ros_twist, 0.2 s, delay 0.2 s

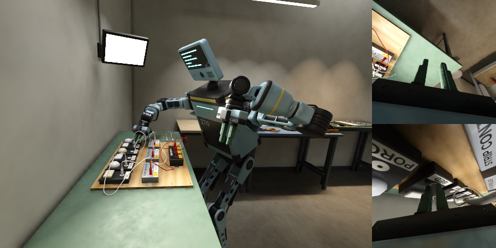R 522 -264 43, 53 39 -75, -60 80 0, 11. L 367 419 243, 20 1 -98, -3 100 0, 27. Base. Camera 849 909 443, -51 -83 -21, -86 51 5

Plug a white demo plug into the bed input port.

right_twist: {linear: {x: 0.000, y: 0.000, z: 0.000}, angular: {x: 0.00, y: 0.00, z: 0.00}}
right_gripper: {position: 0.000}
left_twist: {linear: {x: 0.000, y: 0.000, z: 0.000}, angular: {x: 0.00, y: 0.00, z: 0.00}}
left_gripper: {position: 0.027}
cmd_vel: {linear: {x: 0.000, y: 0.000}, angular: {z: 0.00}}
